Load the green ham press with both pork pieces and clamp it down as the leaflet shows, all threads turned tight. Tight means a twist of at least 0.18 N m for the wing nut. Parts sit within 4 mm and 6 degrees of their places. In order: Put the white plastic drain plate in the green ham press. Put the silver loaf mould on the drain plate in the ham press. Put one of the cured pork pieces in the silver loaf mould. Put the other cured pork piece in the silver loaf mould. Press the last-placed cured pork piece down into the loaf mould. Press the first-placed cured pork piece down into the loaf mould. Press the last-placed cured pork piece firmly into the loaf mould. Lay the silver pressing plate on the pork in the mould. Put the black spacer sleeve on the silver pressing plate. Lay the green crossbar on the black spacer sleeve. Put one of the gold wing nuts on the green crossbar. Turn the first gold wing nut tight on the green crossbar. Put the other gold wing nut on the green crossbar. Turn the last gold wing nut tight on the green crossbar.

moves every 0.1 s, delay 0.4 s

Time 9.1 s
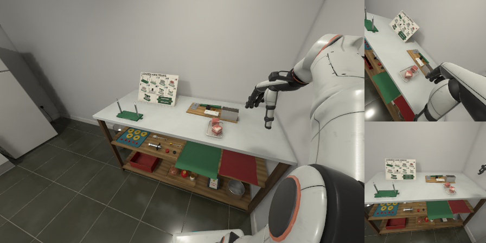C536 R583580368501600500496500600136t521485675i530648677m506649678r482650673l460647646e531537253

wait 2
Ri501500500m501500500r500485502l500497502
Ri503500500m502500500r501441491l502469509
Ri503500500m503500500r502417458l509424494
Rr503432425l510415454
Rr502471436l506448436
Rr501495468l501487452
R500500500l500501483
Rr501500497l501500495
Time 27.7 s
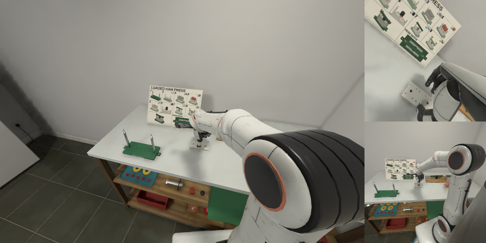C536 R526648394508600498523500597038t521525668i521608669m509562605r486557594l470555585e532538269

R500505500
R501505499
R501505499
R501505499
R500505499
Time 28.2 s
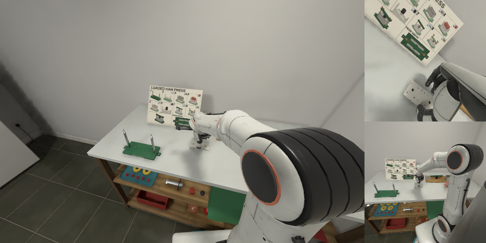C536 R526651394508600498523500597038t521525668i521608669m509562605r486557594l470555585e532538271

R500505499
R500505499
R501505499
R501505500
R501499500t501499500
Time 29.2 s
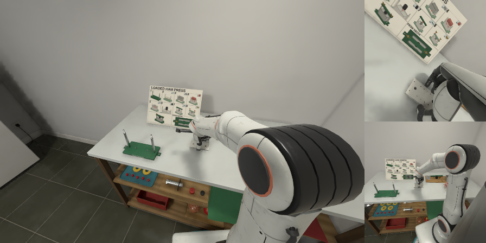C536 R526655394508600498523500597039t521525668i521608669m509562605r486557594l470555585e532539273

R500501499500500501500
R500502499t500503496i500497495
R501504499t501505491i501495491
R501504500t501505491i501496491
R500503500t502504491i502496492
R500502500t500501502i500499501
Rt500502504i500497503m500500497r500500497l500501498
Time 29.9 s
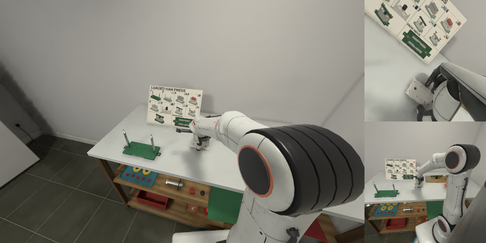C536 R525655394507600498523500597038t521525667i521607668m509562605r486557594l470555585e532539273

R501500499t499502504m500499495r500500496l500500497
R501500499t499503501r500500496l501500496
R501498499m500500496r500500496l501501496
R501496499t500503500m500501496r500501497
R501494499t501503498i501497497r500501497l500501498
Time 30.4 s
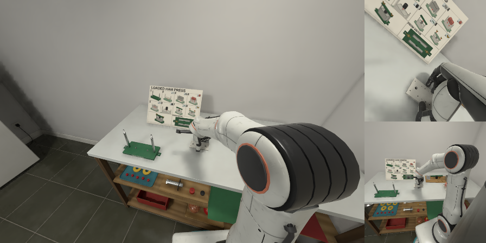C536 R525657394507600498523500597031t523530659i523602660m509562605r486557594l470555585e531539274

R501492499t501503498
R501491499t500504498i500496498m500500498r499501498l500501498
R501491499t500505498i500496499m500500497r499501497l500501498
R500490500t500506498i501495498m500500496l500501497
R500489500t500507498i501494498r500501497
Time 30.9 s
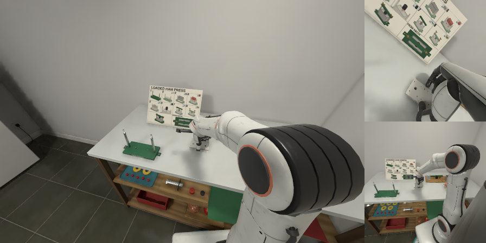C536 R525655394507600498523500597029t522531661i523601661m509562597r486558587l470557579e532539273

R500489499t501508497i501493497m500501497r500501497l501501498
R501493499m500501497r500501497l500501498
Rr500502497l500501498
hold
R500499499
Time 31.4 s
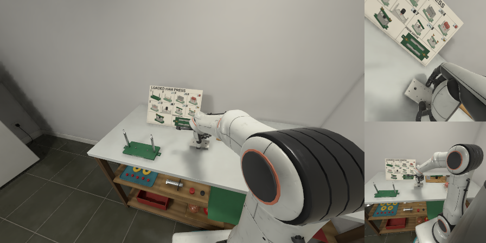C536 R525650394508600498523500597030t522531660i523602660m509563593r486559583l469558575e532538270

Rt500508498m500500499
hold
R500498500
R499493500
R496487500
R488478500
R478470501
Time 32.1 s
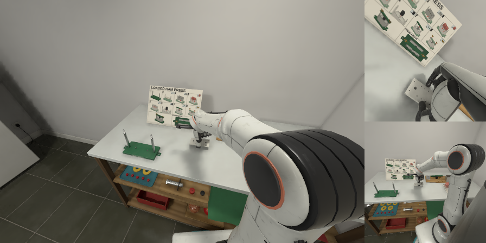C536 R525649394507600498523500597030t523531659i523602660m509564590r486561580l469559573e532538270

R468463502
R461461503
R455463502499500501500
R451468499
R447474496
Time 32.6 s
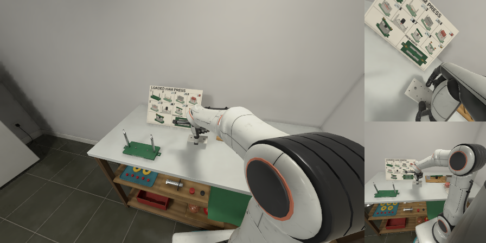C536 R520640394508600499523499597030t523531659i523602659m509563589r486561580l469559573e532538267

R444477494
R443481492
R442482491
R441482491
R442482491
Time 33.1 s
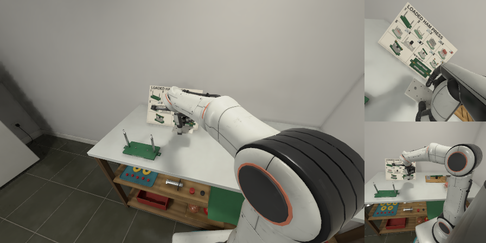C536 R495622395507600498524500597030t523531659i523602659m509563589r486561580l469559573e529538269

R442483491499499501500
R444486491
R450496489
R456508486
R468520486
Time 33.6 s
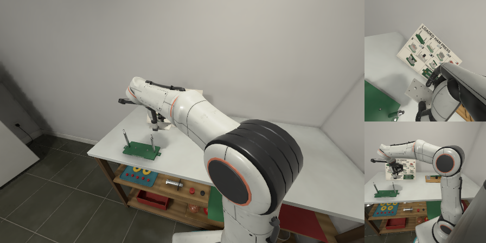C536 R464612391508600498524500597030t523531659i523602659m509563589r486561580l469559573e519541276

R477526486
R487523489500500501500
R493515492
R498506496
R500502498
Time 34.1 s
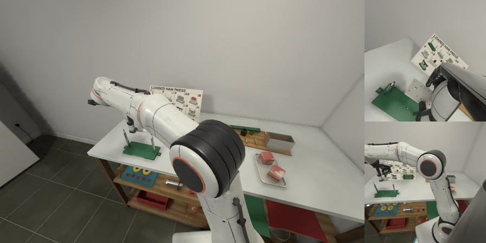C536 R438613385508600498523500597030t523531659i523602659m509563589r486561580l469559573e507546282

hold
hold
hold
hold
hold
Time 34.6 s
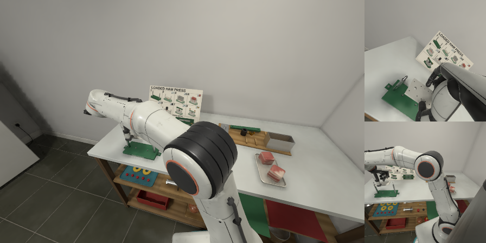C536 R433621381507600498523500597030t523531659i523602659m509563589r486561580l469559573e505546282

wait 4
R502503501
R502509503
R502520505
R501528505501500500500
R501536503
R501539501
R502537499
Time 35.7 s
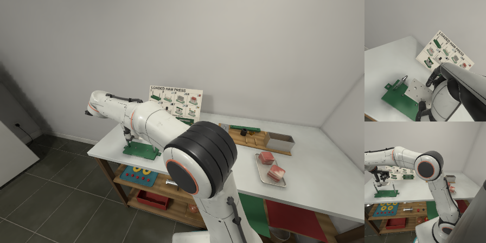C536 R434622382507600498523501597030t523531659i523602659m509563589r486561580l469559573e504546283

R501532499
R501522499
R501513499
R501504499
hold
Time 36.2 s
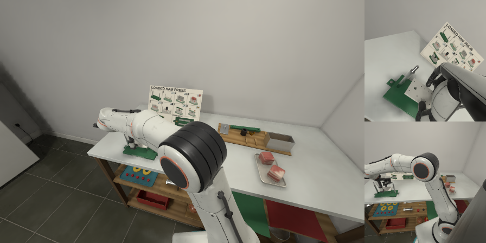C536 R434642384507600498523500597030t523531659i523602659m509563589r486561580l469559573e501549286

R501499499
hold
hold
hold
hold
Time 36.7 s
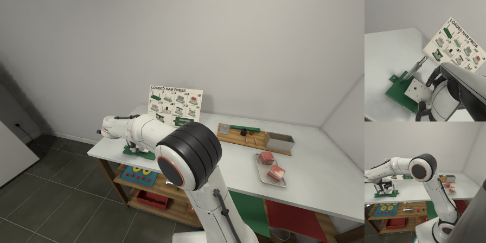C536 R434649384507600498523500597030t523531659i523602659m509563589r486561580l469559573e500550287

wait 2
Rt499508497i501493498
R500499499
R500500498
R500502498
R501504499
R501505499
R501505499
R501504499
R501504499
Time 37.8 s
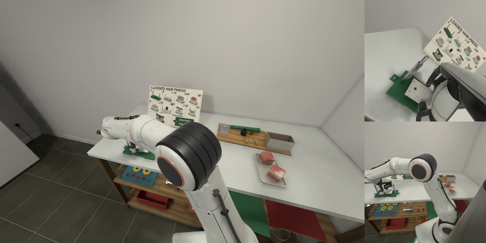C536 R434649384507600499523500597031t522531659i523602660m509563589r486561580l469559573e500550287

R501504499
R501504499
R501499499
hold
hold
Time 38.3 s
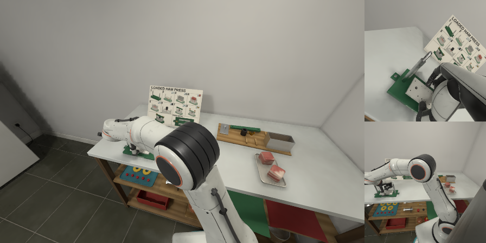C536 R434653384507600499523500597030t522531659i523602660m509563589r486561580l469559573e499550287

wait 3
R501497499t501506499i501494499
R501496500499500500500t500502500i500498500
R500494500t500499501i500500501
R500493500t498499502i499502502
R501490499t500497504i499503504
R502488499t498498504i499503504m500499506r500498505l500500503
R501484499t499495510i499507513m500499508l501497507
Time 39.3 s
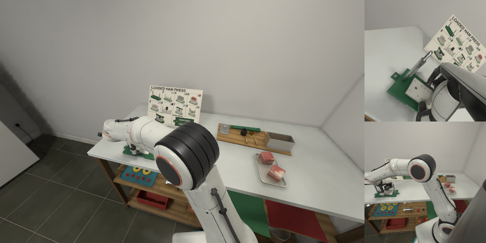C536 R434653384507600498523500597030t522531659i523602660m509563589r486561580l469559573e499551287

R500479499t500491513i500507513m500500508r500496506l500498504
R500468499t502489510i501506508m500500508r500498507l501498506
R501458499i500507503m500499507r500499506l501499506
R501453499t503496502m500499506r500501505l501498504
R501455499t503497501i500504501r500500503l501500502
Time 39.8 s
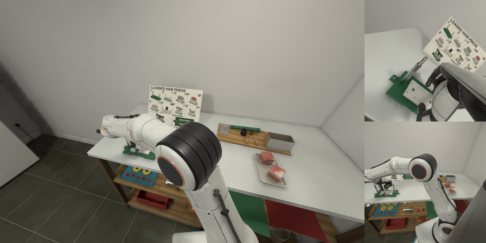C536 R434647384507600498523501597037t520527665i521608669m509562595r486559584l469558576e500550287

R501463500t501497500r500500502l501500501
R501473500t498499500
R501487500
R501495499t498500500
hold
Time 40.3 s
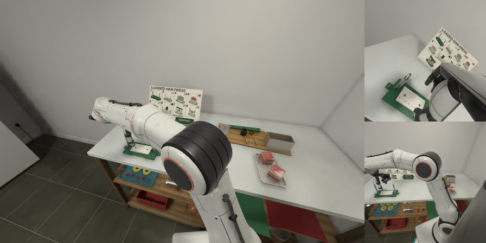C536 R433629384507600498524500597053t523516676i521619678m509561605r486557592l469555583e503547284

hold
Rt500499500i500501500m500500501
Rt500493501i502509501m499501516
Rt500482501i507517501m498513544
Rt500478500i508525499m499554565
Rt500479498i508516499m501582551
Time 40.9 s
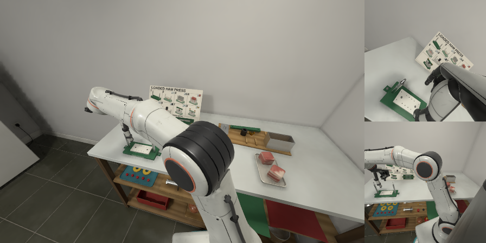C536 R433619384507600498523501597055t521514676i521619678m509562605r486557593l470556584e504547283

Ri506509499m502559525
Ri504503499m502533502
Rm501513499
hold
R503499499t500508502i500499500m500495500
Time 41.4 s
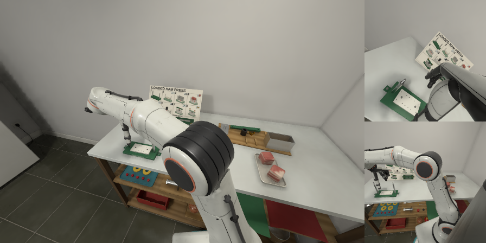C536 R433619384507600498523501597129t521487676i531646678m508628678r486557593l470556584e504547283

R510500500t500514502i500494500m500488500
R520500500t500515501i500493499m500488500
R534500501500500501500t500510500m500489500
R547499501501500502500t500508499i500493499m500488500
R557500501t500510500i500490500m500488500
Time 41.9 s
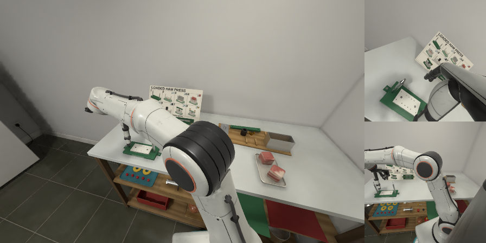C536 R434619384507600498523501597131t521489676i533640680m509643678r486557593l470556584e504547283

R562501501501501502500t500511500i500489500m500490500
R564501502t500504500i500490500m500495500
R565501502501501501500t500502500i500496500m500497500
R563501502501501501500t500498500i500501500m500499500
R563501502500501501500t500504500i500500499m500497500r500500499
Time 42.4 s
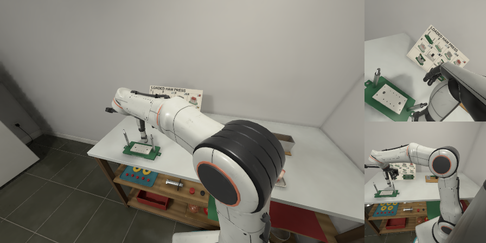C536 R453620384505600498523500597099t521506677i533629678m509625678r486557593l470556584e517541276

R564501502500501501500t500502500i500498500m500499500r500500501
R564501502501501501500t500503500i500498500m500498500r499500500
R564501501t500500499m500501500r500500501
R564501501501502499500i500499500
R563501502
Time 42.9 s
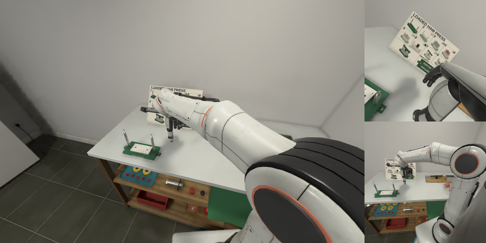C536 R490621386501600499524501597085t522513677i533621678m509618678r486557593l470556584e531537263

R562501503t500500501
R563502503t500500501
R562502502500501499500
R563501502
R562501502
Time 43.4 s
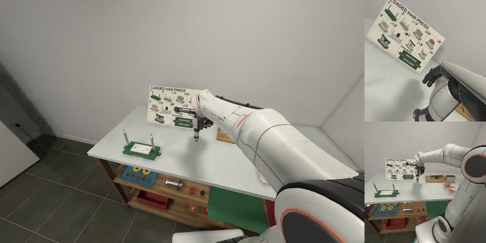C536 R524622387499600500526500597084t522514676i533619678m509619678r486557594l470556584e535537253

R563502502
R563502503501502499500
R562502503
R562502502
R562502502500501498500
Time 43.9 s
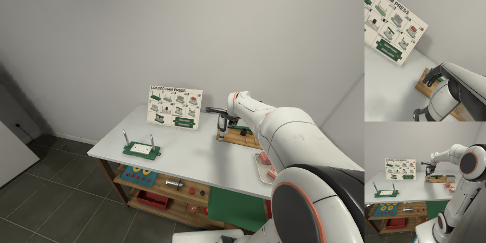C536 R558624388499600500526501597084t522514677i533619678m509619678r486557594l470556584e534537255

R562502502
R562502502
R563502502500501499500
R563502503
R561502502501501499500
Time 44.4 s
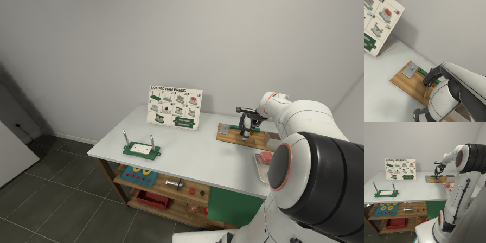C536 R589625389499600500528500596084t522514677i533619678m509619678r486557594l470556584e539538266

R562501502
R559501502501501499500
R554501502
R545501501500501499500
R531500501
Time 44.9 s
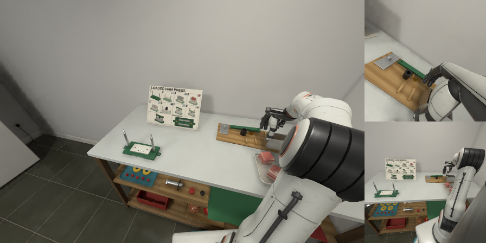C536 R626626390499600500528501596084t522514677i533619678m509619678r486557594l470556584e553542280

R518500500501501499500
hold
R500498499
R498498500
hold
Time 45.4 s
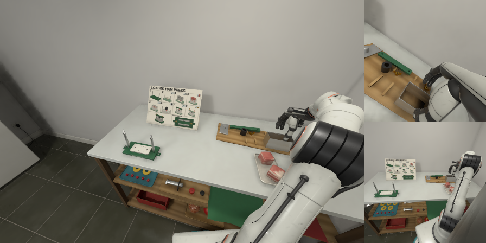C536 R649627391499600499529501596084t522514677i533619678m509619678r486557594l470556584e569551289

hold
R499499499
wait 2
R498498499
hold
R498499499
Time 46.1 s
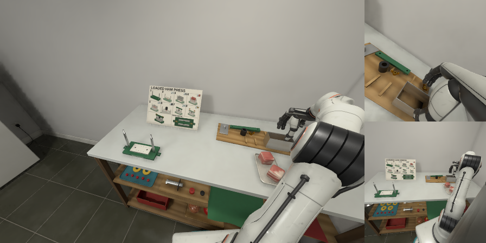C536 R651627391500600500530500595084t522514677i533619678m509619678r486557594l470556584e570552289

hold
hold
R498502498
R497505498
R497510497
R497514497500501499500
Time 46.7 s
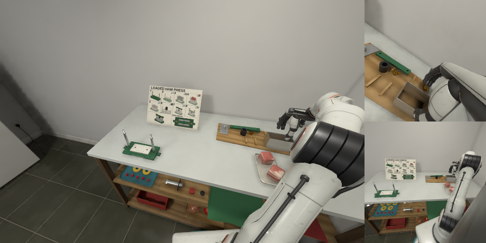C536 R651627391500600500530500595084t522514677i533619678m509619678r486557594l470556584e569551289

R497516497
R497515498
R498511498
R499507498t500502500i500497500m500497500
R499503499t500504500i500495500m500495500
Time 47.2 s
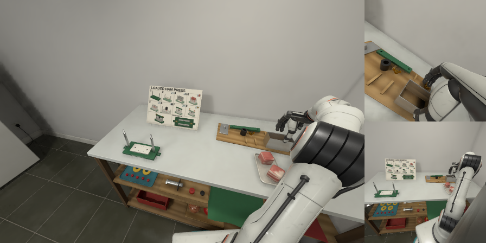C536 R650631390500600500530500595084t522514677i533619678m509619678r486557594l470556584e569551289

R499501499i500495500m500495500
R499500499t500504500i500495500m500495500
R499500499t500504500i500495500m500495500
Rt500504500i500495500m500495500
R499500499t499504500i501500500m500499500
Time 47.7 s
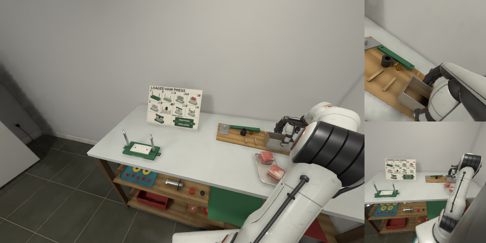C536 R650637390501600500530500595081t522514677i533617678m509617678r486557594l470556584e569551289

R499500499t499504500i500501500
Rt500500499i500499500m500499500
Rt500507499i500495500m500495499r500500498l500500499
Rt501514498i499491499m500491498r500500496l500500496
R499498499t501520497i499490498m500490497r500500496l501500496
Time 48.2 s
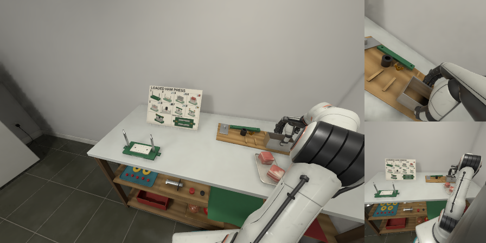C536 R650638390501600500530500595068t522521677i534610678m509610678r486557594l470556584e569551289

R499492499r500500496l501501496
R498484499t501521497i499490499m500489498r500500496l501501496
R493473500500499500500r500500496
R485465501r500501496l500501497
R473461502500498500500r499501496l500501497
R462464502499498500500
